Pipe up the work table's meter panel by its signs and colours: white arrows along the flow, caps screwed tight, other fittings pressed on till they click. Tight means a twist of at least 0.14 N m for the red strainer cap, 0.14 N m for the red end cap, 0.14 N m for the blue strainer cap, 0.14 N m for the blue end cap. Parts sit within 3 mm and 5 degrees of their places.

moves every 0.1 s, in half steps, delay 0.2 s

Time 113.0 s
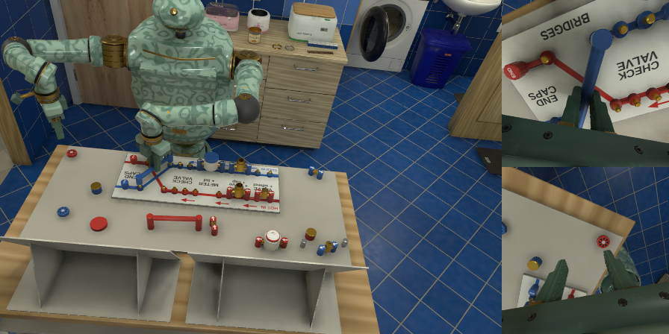C543 R365722508500600500446500584054e322683564 L444747500500600500582500443015e515682507

L500518502
L500518502
L500520500498498500500
L502522500
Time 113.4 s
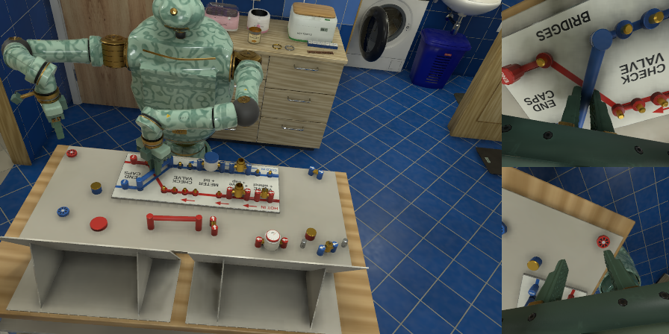C543 R365722508500600500446500584054e322683564 L444750501500600500582500443015e515684507

L502524500
hold
hold
L500512502
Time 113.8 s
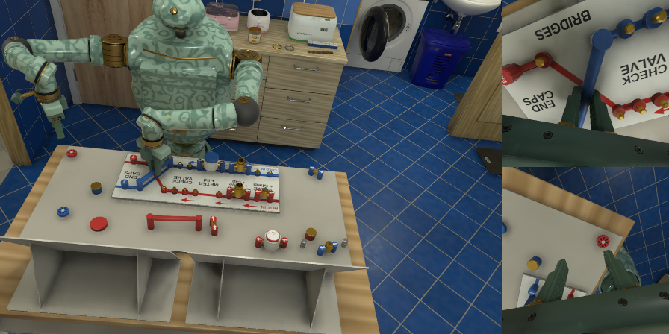C543 R365722509500600500446500584054e322683564 L444751501500600499583500444015e515684507

L500502502
L500498502
L500496502
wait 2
R500514510 L500498502502500500513
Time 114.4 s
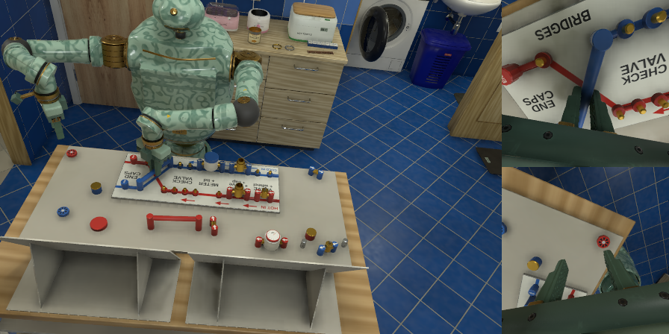C543 R365722508500600500446500584054e322683564 L444751501500600499583500444015e515684507

R501530518500496500500
R501554532500494500500
R499572540500492500500 L500494500500500498500
R500582544500490500500 L502478500
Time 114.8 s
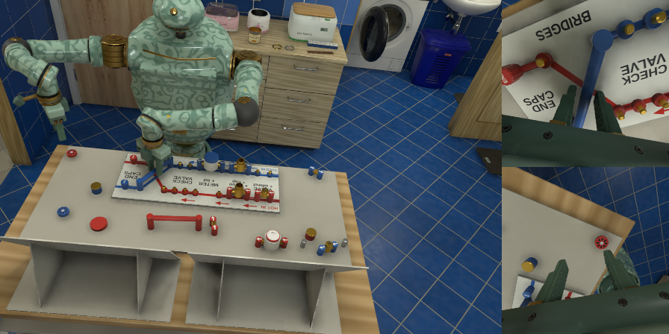C543 R366729512500600500444500583054e321686567 L444750501500600500583500444028e515684507

R502580542500492500500 L506462500500502500540
R501562532498494500500 L534450493500508500540
R503540520 L567444482500516500512
R502518508 L593452473500522500500
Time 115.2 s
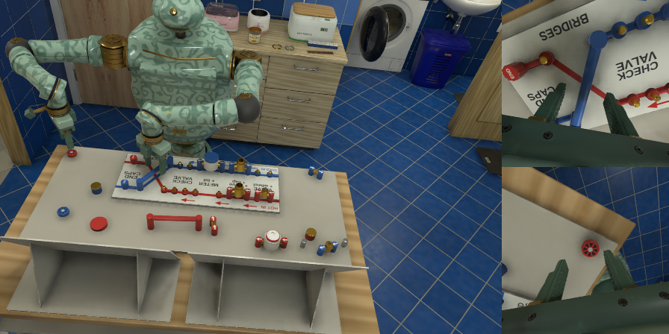C543 R365745520500600500439500579054e319690575 L446743500500600500581500442068e518679508

L609466470502526500500
R500500500 L617474468502528498500
L617478468500528498500e597512528
L617478468500528498500e593516535
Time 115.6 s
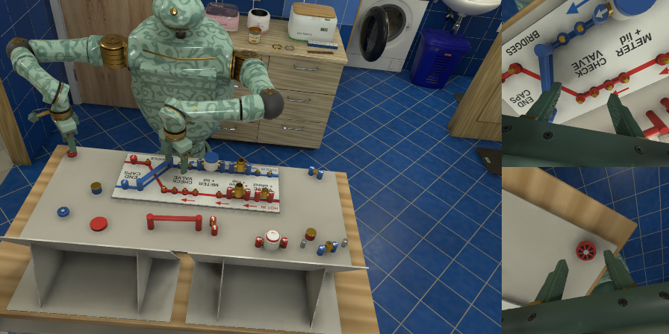C543 R366748521500600500438500579054e319690576 L469735493500600500569500428069e539677511

L617478468502528498500
L617478468502528498500
L617480468500528500500
L617478468500528500500
